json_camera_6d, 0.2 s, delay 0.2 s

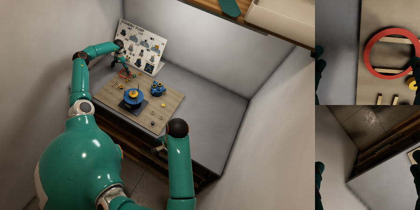R 39 210 822, -11 57 82, -49 -75 45, 126, tips 0 -75 146, 12 74 147, -12 74 147. L -286 -273 1503, -9 57 82, 88 44 -20, 126, tips 0 73 146, 12 -72 147, -12 -72 147. Base. Camera 1145, 11 -57 -82
{"right": {"position": [0.039, 0.210, 0.822], "rotation": [-0.865, 0.352, -0.356, -0.490, -0.745, 0.453], "gripper": 0.126, "thumb": [0.000, -0.075, 0.146], "index": [0.012, 0.074, 0.147], "middle": [-0.012, 0.074, 0.147]}, "left": {"position": [-0.286, -0.273, 1.503], "rotation": [0.472, -0.696, 0.541, 0.876, 0.437, -0.203], "gripper": 0.126, "thumb": [0.000, 0.073, 0.146], "index": [0.012, -0.072, 0.147], "middle": [-0.012, -0.072, 0.147]}, "base": [0.000, 0.000, 0.000]}

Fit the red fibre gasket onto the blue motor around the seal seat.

{"right": {"position": [0.039, 0.210, 0.822], "rotation": [-0.865, 0.352, -0.356, -0.490, -0.745, 0.453], "gripper": 0.126, "thumb": [0.000, -0.075, 0.146], "index": [0.012, 0.074, 0.147], "middle": [-0.012, 0.074, 0.147]}, "left": {"position": [-0.266, -0.272, 1.486], "rotation": [-0.293, -0.799, 0.525, 0.951, -0.185, 0.250], "gripper": 0.109, "thumb": [0.000, 0.064, 0.146], "index": [0.012, -0.061, 0.147], "middle": [-0.012, -0.062, 0.147]}, "base": [0.000, 0.000, 0.000]}
